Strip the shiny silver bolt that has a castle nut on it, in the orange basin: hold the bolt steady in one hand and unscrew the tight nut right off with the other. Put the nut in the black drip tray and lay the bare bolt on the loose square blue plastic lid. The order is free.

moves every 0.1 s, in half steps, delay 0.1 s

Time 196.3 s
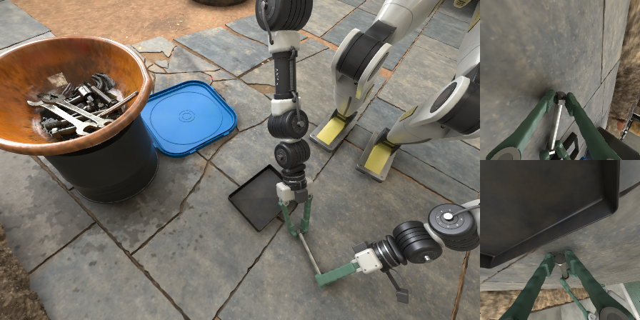C557 R561684305521577440595499531023e531567401 L571682271435573477430431480022e668566297

hold
hold
hold
hold
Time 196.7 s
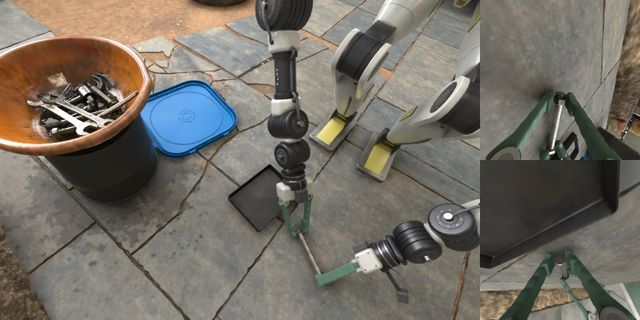C557 R561684305521577440595499531023e531567401 L571682271435573477430431480022e668566297

hold
hold
hold
hold
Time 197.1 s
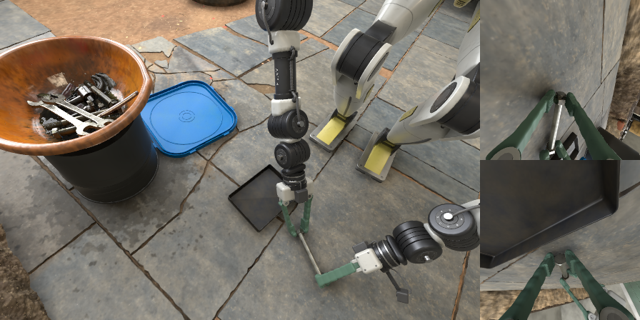C557 R561684305521577440595499531023e531567401 L571682271435573477430431480022e668566297

hold
hold
hold
hold
